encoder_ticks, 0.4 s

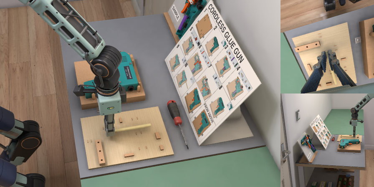R joints 25 30 -7 103 5 46 -34, 451 -246 865, 0 0 -100, 1 100 0, 9. Torso joints 293. Base. Camera 338 -1027 1880, 17 66 -73, 97 -23 3
2329,2393,1967,3225,2104,2576,1666,9,293,0,0,2048

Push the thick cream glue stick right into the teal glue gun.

2325,2353,1962,3205,2097,2637,1673,0,293,0,0,2048
